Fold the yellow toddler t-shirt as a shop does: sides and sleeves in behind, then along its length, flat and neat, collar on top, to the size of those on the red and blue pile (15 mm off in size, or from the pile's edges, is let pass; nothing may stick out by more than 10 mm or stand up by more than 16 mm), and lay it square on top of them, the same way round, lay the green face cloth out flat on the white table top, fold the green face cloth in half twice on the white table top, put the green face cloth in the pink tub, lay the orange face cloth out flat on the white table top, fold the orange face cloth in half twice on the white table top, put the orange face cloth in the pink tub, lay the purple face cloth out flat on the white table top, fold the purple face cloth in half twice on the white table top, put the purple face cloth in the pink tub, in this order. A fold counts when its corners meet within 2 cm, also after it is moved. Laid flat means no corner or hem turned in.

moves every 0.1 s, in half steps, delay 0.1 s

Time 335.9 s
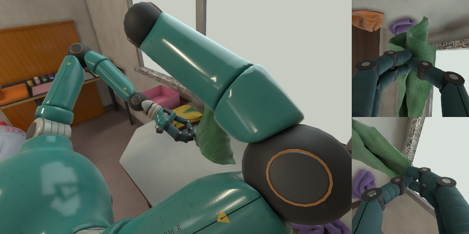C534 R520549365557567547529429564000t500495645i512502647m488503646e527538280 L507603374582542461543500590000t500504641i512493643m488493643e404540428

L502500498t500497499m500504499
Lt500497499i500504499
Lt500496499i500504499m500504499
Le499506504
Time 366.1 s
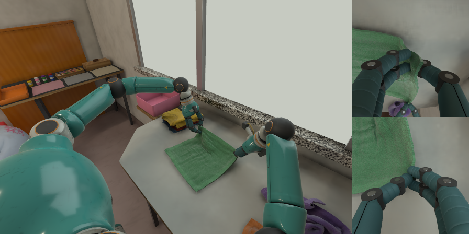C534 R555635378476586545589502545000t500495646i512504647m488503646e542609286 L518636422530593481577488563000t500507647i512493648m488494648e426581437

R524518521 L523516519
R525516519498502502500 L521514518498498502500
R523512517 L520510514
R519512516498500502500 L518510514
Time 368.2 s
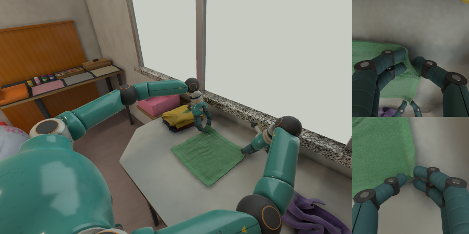C534 R565642387473586543589506544012t500485646i512514646m488514647e539605301 L528642431527594478577493564011t500515646i512486647m488486647e440586428

R506496499t500496500 L505496505t500503500i500497500m500496500
R506496499t500494500i500506500m500507500 L505496507t500506500i500494500m500494500
R506496499t500497500i500503500m500504500 L505496507t500503500i500496500
R509492498t500496500i500504500m500504500 L504494509t500504500i500496500m500496500
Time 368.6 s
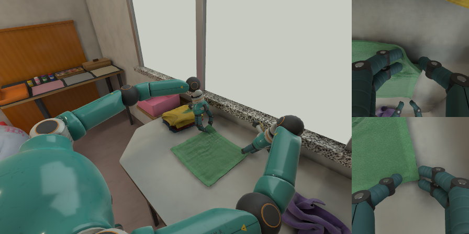C534 R567641387473586543590506544025t500478646i512520646m488520647e539604302 L529641432527594478577493564024t500521646i512480647m488480647e442586427

R509488496t500497500i500503500m500503500 L504488509t500503500i500496500m500496500
R511482494i500503500 L502482509t500503500
R511478494t500498500i500503500m500503500 L500476508t500503500i500497500
R509474496t500498500i500502500m500502500 L500474508
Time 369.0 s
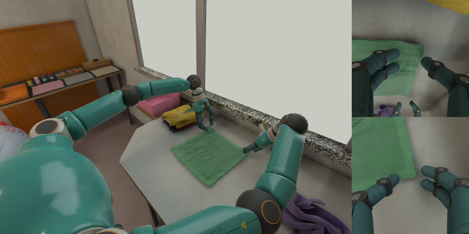C534 R569638386473586543589506544032t500475646i512524646m488524647e539602303 L530639434527594478577493564033t500525646i512476647m488475647e443585425

R505474495 L498476508m500499500
R501474496494508501500 L497476504503500505500
R496474497487516502500 L496474501509500508500
R493474496485520501500 L492474498512500511500
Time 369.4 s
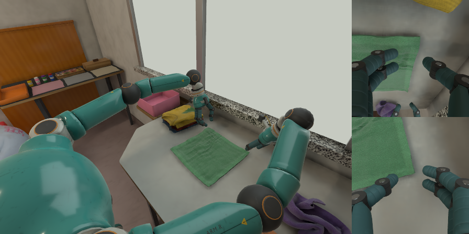C534 R570633385474587542590507542036t500473646i512526646m488526647e539598304 L530633436526594479577493564036t500527646i512474647m488474647e444582424

R491474494485522501500t500499500i500501500m500501500 L489474496512498511500t500501500i500499500m500499500
R489472492485522501500 L487474491512498511500
R487474491485520501500 L485472493513500509500
R491484494491512502500 L491482494507500505500
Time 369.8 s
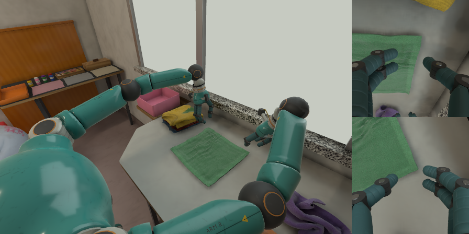C534 R569627383480591536596511526037t500472646i512527647m488526647e540595303 L528627435518598488577493564037t500528646i512473647m488474647e445577422

hold
hold
hold
R489496494495514503500 L490500490
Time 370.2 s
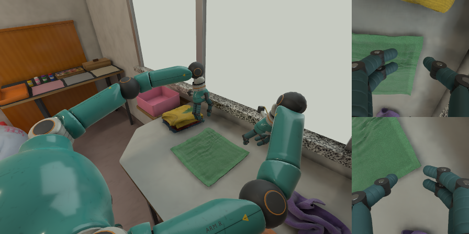C534 R568625383481592533597513520038t500472646i512527647m488527647e540594303 L526625434516598491577493564038t500528646i512473647m488473647e445575422

R480494488491530504500 L481502482502500502500
R476492485491536506500 L475502481
R476494485491536506500 L478500479502502502500
R476494485491536506500 L478500477
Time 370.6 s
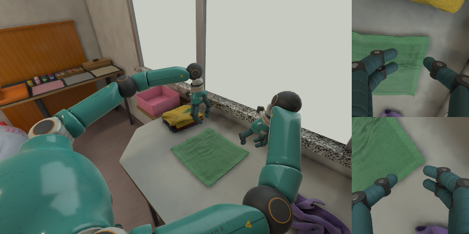C534 R564624380485593532599516502038t500472646i512527647m488527647e541595299 L523625431515599492577493564038t500528646i512473647m488473647e441574426

R474496485490536508500 L478502477502500502500
R474494485492536509500 L478502479
R474494487493534507500 L478500479500500502500
R474496487491534506500e502508492 L478500479499502504500
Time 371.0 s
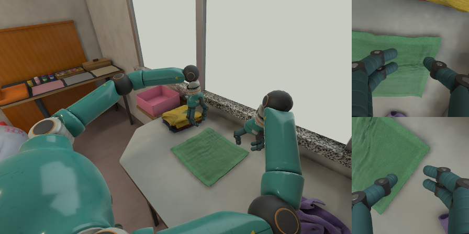C534 R559622377489595530594520474038t500472646i512527647m488527647e542596294 L518626426514599493577494563038t500528646i512473647m488473647e436573429

R474498487490536508500t500499500i500501500m500501500 L478502477501502504500m500499500
R474498485490536508500e504490489 L480502480
R474496485491536506500e505480485 L480500480502500502500
R474496485491536506500 L478500479
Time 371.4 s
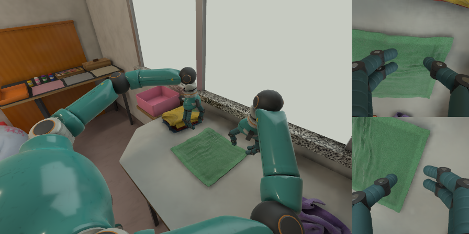C534 R553622374492596526583521448039t500471646i512527647m488527647e543596292 L514626422512599494578495562038t500528646i512473647m488473647e433572431

R474498487490536508500e502488488 L478500479502502502500
R474500487490536508500e503482486 L478502479
R473498484491536506500 L478502479502500502500
R471498484491534506500 L478500479501500504500
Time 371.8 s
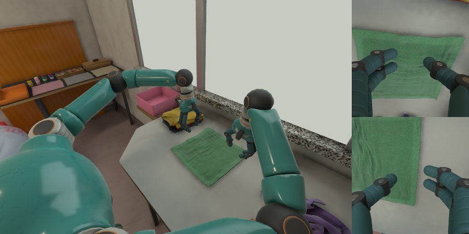C534 R548621371494598521564520426040t500471646i512528647m488528647e544593289 L509626417510599495578495562038t500528646i512473647m488473647e430571433

R473500484493536507500e502488488 L478500479e491488502
R473500484493536505500e503478484 L480502480
R471500484495536503500e502484488 L478502479502502502500
R471502484495538503500e502494492 L478502477
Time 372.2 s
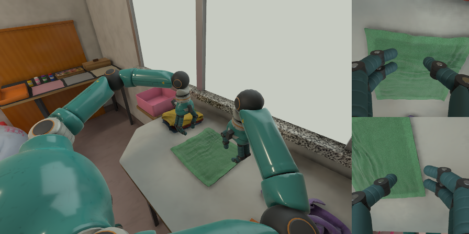C534 R542621367496598517542518411040t500471646i512528647m488528647e544590286 L504626412509600495579496562038t500528646i512473647m488473647e427569434

R473504484495538503500 L478500477502500502500
R473502484493536503500 L478500479499500504500
R471502484493536503500 L478500479i500499500
R469504484495538503500 L478502479502502502500
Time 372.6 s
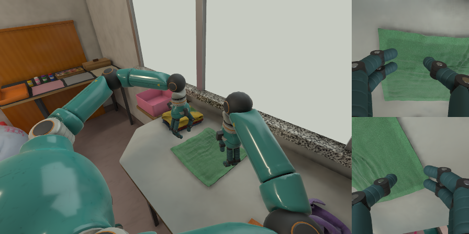C534 R536621363499599515515515402040t500471646i512528647m488528647e544589284 L499626407507600496579497561038t500528646i512473647m488473647e425568434

R469506484495538503500e500484490 L480502480
R469506484495536503500e499478494 L480502480502500502500
R468504486495536503500e499482496 L478502479501500504500
R471506484493536505500 L476502479
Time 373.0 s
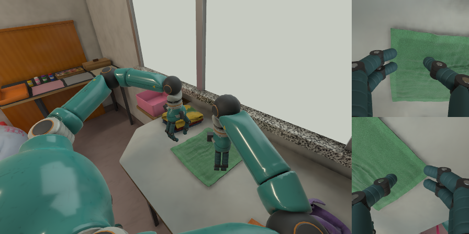C534 R529622360501599512487512402040t500471646i512528647m488528647e544586283 L494627403505600497579497561039t500528646i512472647m488473647e424567435

R471506484495538505500 L478500479502502502500
R467508483495538503500 L478502479
R467506483493536503500 L480500478502500502500
R467506483493536503500 L478502477
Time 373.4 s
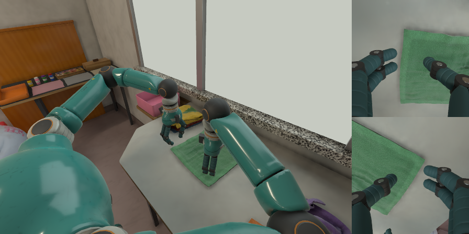C534 R522624356501600508459508409040t500471646i512528647m488528647e544585282 L489627398503600498580498560039t500528646i512472647m488473647e423566435

R469508484495538503500 L478502479501500504500
R469508484495538503500 L480500480
R467510483495536503500 L480500478502502502500t500501500
R467510483493536503500 L478502479
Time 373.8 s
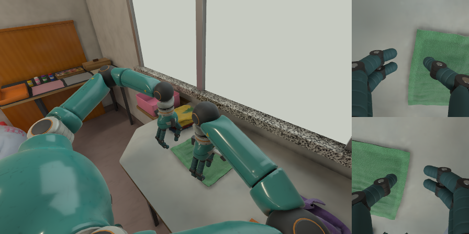C534 R515625352501600504435503424040t500471646i512528647m488528647e544585283 L485627393501600499580500560039t500528646i512472647m488473647e423565435

R469510484493534503500 L479502482500502502500
R480506490498522502500 L488500487500500502500
hold
hold
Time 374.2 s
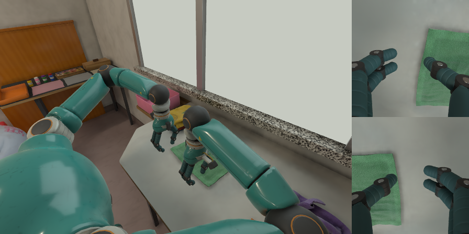C534 R509627349500600500420500440040t500471646i512528647m488528647e544585284 L481627389500600500581500559039t500529646i512472647m488473647e422565435

hold
B501500500
B510500500
B523500500
